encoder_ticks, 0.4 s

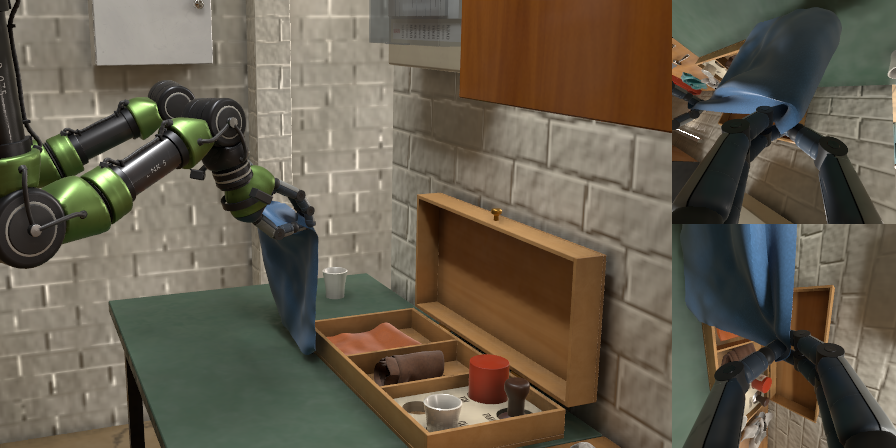R joints -27 -3 117 -4 -93 10, 546 -24 265, 84 23 -49, 48 13 87, 0, tips 0 -5 145, 12 2 148, -12 0 147. L joints 4 -9 123 -7 -64 -103, 546 192 276, 55 -50 -67, 51 84 -20, 0, tips 0 -1 144, 12 -3 148, -12 -3 147. Torso joints 772. Base. Camera 93 -1365 586, 35 91 -23, 93 -36 0
1746,2011,3374,2003,990,2165,0,0,-5,145,12,2,148,-12,0,147,2096,1943,3448,1974,1317,871,0,0,-1,144,12,-3,148,-12,-3,147,772,0,0,2048

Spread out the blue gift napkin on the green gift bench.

1720,1959,3367,2003,1018,2195,0,0,19,131,12,-18,135,-12,-19,136,2093,1856,3446,1954,1434,852,0,0,-20,131,12,18,136,-12,15,137,772,0,0,2048
